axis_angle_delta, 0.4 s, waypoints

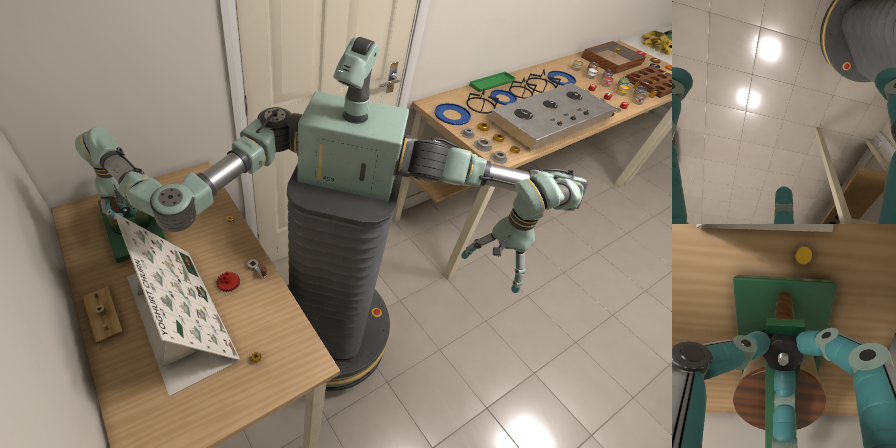R 274 -613 180, 0 0 -100, 29 -96 0, 25, tips 0 -21 146, 18 9 146, -17 11 146. L 241 441 286, 1 0 -100, 0 -100 0, 142, tips 0 82 147, 71 -41 147, -71 -41 147. Base. Camera 994 133 1113, -67 -11 -73, -23 97 7

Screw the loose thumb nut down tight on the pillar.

right position: -0.1 0.0 0.1; rotation: 0.40 0.20 -0.89 0.1; gripper: 3.0; thumb: 0.0 -0.4 0.0; index: 0.2 0.2 0.1; middle: -0.3 0.1 0.0
left position: 0.0 0.0 0.0; rotation: 0.20 0.98 0.08 0.4
base: -0.1 0.0 0.0
